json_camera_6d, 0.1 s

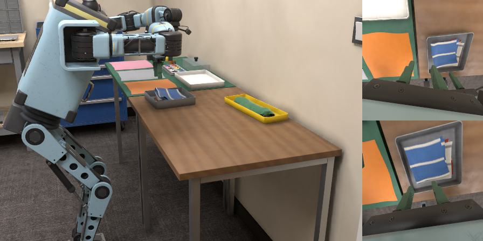R -111 -220 2027, 6 95 32, 35 28 -89, 46. L -53 -315 2105, -6 96 28, 3 28 -96, 42. Base. Camera 1381, -1 -94 -34
{"right": {"position": [-0.111, -0.220, 2.027], "rotation": [0.934, -0.167, 0.315, 0.351, 0.276, -0.895], "gripper": 0.046}, "left": {"position": [-0.053, -0.315, 2.105], "rotation": [0.998, 0.050, 0.045, 0.030, 0.279, -0.960], "gripper": 0.042}, "base": [0.000, 0.000, 0.000]}

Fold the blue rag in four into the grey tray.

{"right": {"position": [-0.110, -0.215, 2.026], "rotation": [0.935, -0.147, 0.322, 0.352, 0.292, -0.889], "gripper": 0.051}, "left": {"position": [-0.058, -0.325, 2.111], "rotation": [0.998, 0.059, -0.016, -0.032, 0.282, -0.959], "gripper": 0.042}, "base": [0.000, 0.000, 0.000]}
